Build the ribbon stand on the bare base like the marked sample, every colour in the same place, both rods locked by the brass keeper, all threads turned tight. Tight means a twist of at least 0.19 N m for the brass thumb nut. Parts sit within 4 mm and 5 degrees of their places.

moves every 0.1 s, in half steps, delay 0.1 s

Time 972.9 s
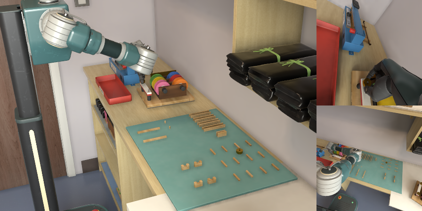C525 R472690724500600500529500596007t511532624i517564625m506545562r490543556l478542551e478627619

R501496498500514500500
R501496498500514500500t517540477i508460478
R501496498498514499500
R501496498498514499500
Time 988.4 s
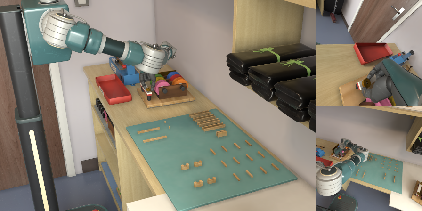C525 R480689695501600501419500558014t516526625i516566626m507545562r490543556l478542551e485622607

Rt500498500m500498507r500499503
Rt499499500m500499508r500498507l501498506
Rm500500506r500499504
R495500502m500500505r500500504l500500503
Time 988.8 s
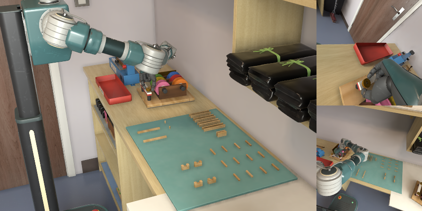C525 R480689695501600501419500558018t516523625i516569626m507543568r490542559l478540554e485622607

R489502504497498501500m500500502r500500502l500500502
R483502503m500500502r500500502l500500502e499496511
R478502500e502496501
R474500498r500499501
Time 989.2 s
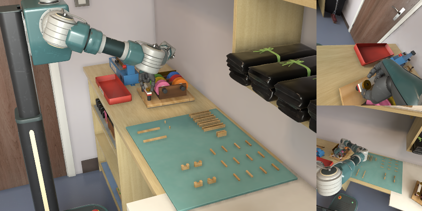C525 R479689696500600500418500557019t515523625i516570626m507543573r490541564l478539558e485621608

R472500497t501504499r500499501
R474500503t502507499
R476500512t502509499
R479498519t501510499
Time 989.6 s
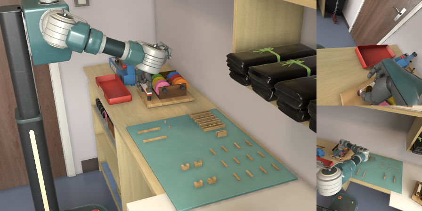C525 R475689695500600500418500557024t514517625i516570626m507543574r490540566l478539559e485621606

R484498523t499511498
R494498526500500500500t496509498
R502498528
R513500522t493502500
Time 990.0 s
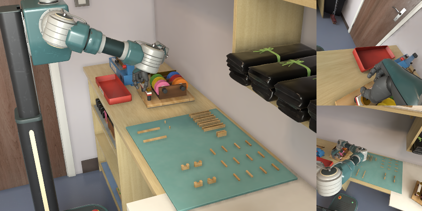C525 R471689699500600499418500558014t520527623i516570626m507543574r490540566l478539559e484622610

R520500514t495498501
R519500503t498495501
R518500496t499493501
R516500490t501492501
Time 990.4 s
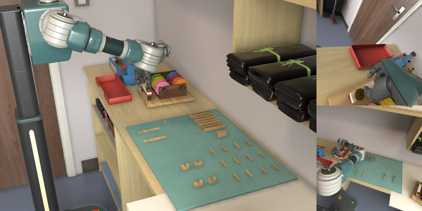C525 R474689702500600499418500558011t513530623i516570626m507543574r490540566l478539559e483622614

R515500483t502490502
R511500479t503489502
R504502475t505489502
R495502475t507492501
